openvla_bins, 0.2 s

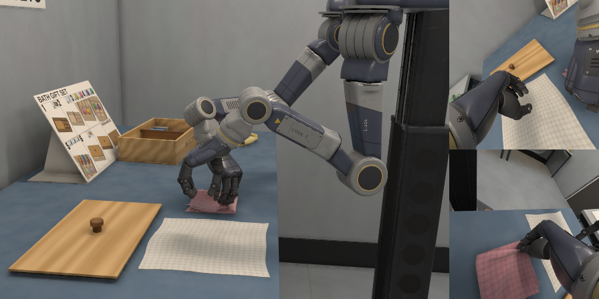R 9 126 1237, -4 94 34, 62 29 -73, 0, tips 11 46 124, 22 49 125, 3 57 127, -12 47 122, -28 49 109. L -52 94 1079, -2 95 30, 100 4 -8, 24, tips 15 -27 124, 21 -66 125, 4 -67 125, -12 -66 122, -27 -69 109. Base. Camera 475, 2 -97 -26

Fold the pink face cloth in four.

132 129 127 128 119 126 0 128 128 128 128 128 128 128 128 128 128 128 128 128 128 128 128 128 128 128 128 128 64 128 128 128 128 128 128 128 128 128 128 128 128 128 128 128 128 128 128
